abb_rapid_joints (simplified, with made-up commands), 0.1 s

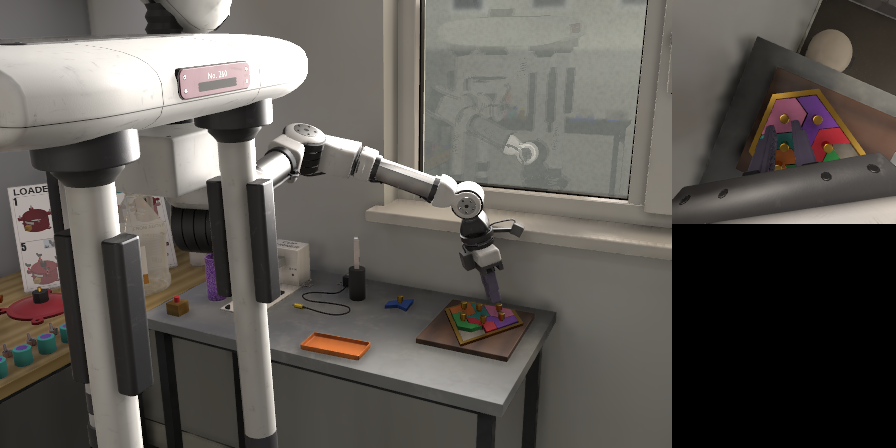R joints -8 101 110 88 85 56 -22, 750 -358 63, 16 -24 -96, -83 -55 0, 21. Torso joints 611. Base. Camera -652 -672 651, 86 42 -29, 44 -90 -2
MoveAbsJ [-8.4,100.6,109.6,87.9,84.5,55.7,-22.2], v10, fine, tool0;
g_MoveTo 20.7;
Set_torso [611.1];
Set_base [0.0,0.0,0.0];

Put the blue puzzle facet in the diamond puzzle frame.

MoveAbsJ [-13.9,101.4,108.8,92.5,81.8,58.4,-12.6], v300, fine, tool0;
g_MoveTo 26.6;
Set_base [-0.2,0.2,0.0];
